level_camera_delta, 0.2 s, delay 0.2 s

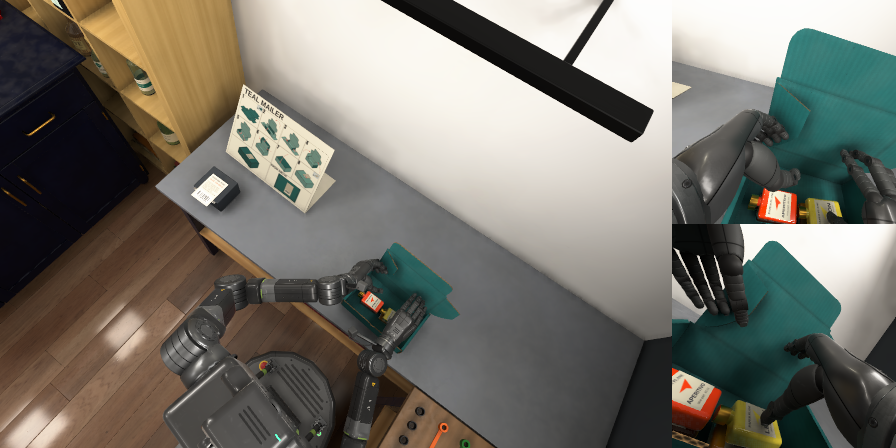R 335 1276 257, 47 68 56, 44 -73 52, 96, tips 16 -11 123, 21 105 125, 4 107 125, -12 107 122, -28 105 102. L 252 1234 341, 75 64 -17, -23 0 -97, 50, tips 15 -13 124, 21 -77 125, 4 -80 125, -12 -81 122, -27 -83 109. Base. Camera 1374, 8 91 40, 100 -8 0

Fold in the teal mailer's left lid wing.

R501509499500500499500t502487495i500501500m500499500r500499500l500499500 L515504505500492500503t500500500i501495500m500500500r500500500l500500500 B500500500
